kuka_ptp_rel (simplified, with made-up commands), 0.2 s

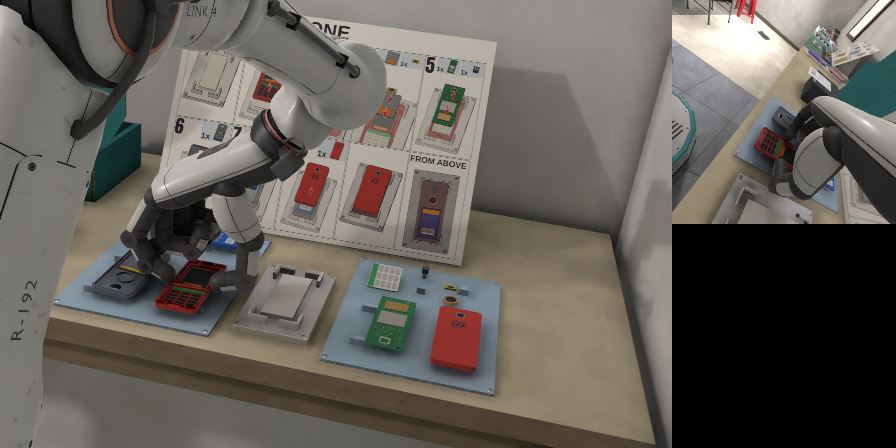R joints 14 21 94 10 93 -142, 577 6 11, -1 1 -100, 4 100 1, 23, tips 23 35 154, 24 97 156, 9 62 105, -14 57 94, -30 55 85. Torso joints 321. Base. Camera -205 -249 486, 90 11 -42, 17 -98 10

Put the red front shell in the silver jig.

GRIP(20.6)
SET_thumb({thumb_x 0.0, thumb_y 2.3, thumb_z -0.8})
SET_index({index_x -0.7, index_y 1.9, index_z -1.0})
SET_middle({middle_x 0.1, middle_y 0.2, middle_z -2.5})
SET_ring({ring_x 0.0, ring_y 0.9, ring_z -1.0})
SET_little({little_x 0.8, little_y 0.9, little_z -1.6})
